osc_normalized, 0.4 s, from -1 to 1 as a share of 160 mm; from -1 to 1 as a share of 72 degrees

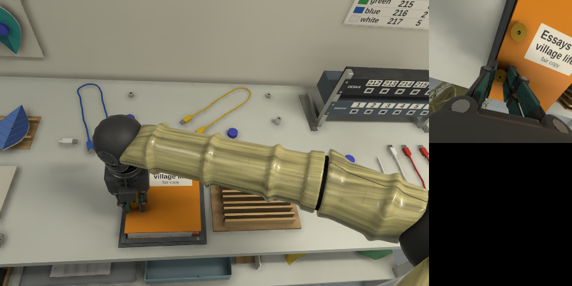R 478 209 877, 0 1 -100, 71 -71 0, 22. Camera 306 -67 1522, 53 29 -80, 60 -79 11

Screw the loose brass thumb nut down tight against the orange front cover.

[-0.002, 0.001, 0.000, -0.003, 0.000, -0.578, 1.00]
